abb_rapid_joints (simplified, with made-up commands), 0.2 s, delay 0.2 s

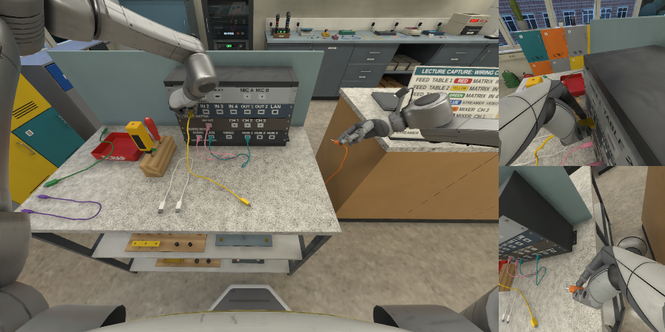R joints 78 86 -103 88 -19 47 -166, 596 -326 1028, -30 85 -43, 81 -1 -59, 1, tips 16 35 134, 19 58 136, 7 48 68, -11 47 60. L joints 115 43 -122 79 -94 77 -21, 737 240 1061, 49 1 -87, 7 -100 3, 7, tips 15 -32 134, 17 -61 135, 7 -48 68, -11 -47 60. Torso joints 713. Base. Head 0 48. Camera 132 -2 1410, 67 0 -74, 0 -100 0
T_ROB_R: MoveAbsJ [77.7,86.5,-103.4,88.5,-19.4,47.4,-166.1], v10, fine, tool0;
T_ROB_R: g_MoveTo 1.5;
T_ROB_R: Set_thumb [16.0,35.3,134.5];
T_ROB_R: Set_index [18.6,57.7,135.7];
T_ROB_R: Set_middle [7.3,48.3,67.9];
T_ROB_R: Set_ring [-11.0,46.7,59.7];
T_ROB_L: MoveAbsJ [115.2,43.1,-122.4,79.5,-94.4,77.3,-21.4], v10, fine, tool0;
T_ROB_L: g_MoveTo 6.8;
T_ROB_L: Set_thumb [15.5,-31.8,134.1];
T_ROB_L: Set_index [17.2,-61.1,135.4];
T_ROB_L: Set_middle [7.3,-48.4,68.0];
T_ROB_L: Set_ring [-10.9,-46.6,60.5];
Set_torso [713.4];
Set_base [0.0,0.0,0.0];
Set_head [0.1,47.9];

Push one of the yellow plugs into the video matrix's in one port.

T_ROB_R: MoveAbsJ [77.6,86.3,-103.5,88.3,-19.4,47.5,-166.1], v10, fine, tool0;
T_ROB_R: g_MoveTo 0.0;
T_ROB_R: Set_thumb [24.0,51.2,129.5];
T_ROB_R: Set_index [20.7,41.2,129.5];
T_ROB_R: Set_middle [7.2,48.3,68.0];
T_ROB_R: Set_ring [-11.0,47.4,59.7];
T_ROB_L: MoveAbsJ [114.9,42.8,-122.4,78.7,-94.6,77.1,-21.5], v20, fine, tool0;
T_ROB_L: g_MoveTo 0.0;
T_ROB_L: Set_thumb [19.5,-64.7,121.1];
T_ROB_L: Set_index [24.2,-29.8,119.4];
T_ROB_L: Set_middle [7.2,-48.4,68.1];
T_ROB_L: Set_ring [-10.9,-46.9,60.3];
Set_base [0.0,-0.1,0.0];
Set_head [0.1,47.7];
